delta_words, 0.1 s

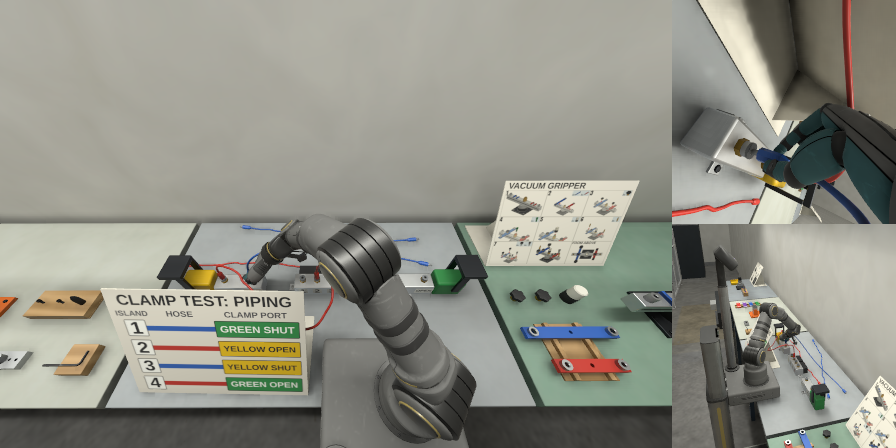R -256 600 332, -61 70 37, -44 9 -89, 3, tips 15 28 104, 13 49 105, 5 38 52. Base. Camera 701, 0 75 66, 100 0 0

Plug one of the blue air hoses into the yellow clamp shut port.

R left 1 down 1 tipaway 0 close 2t501518493i503484494m500500500 B500500500
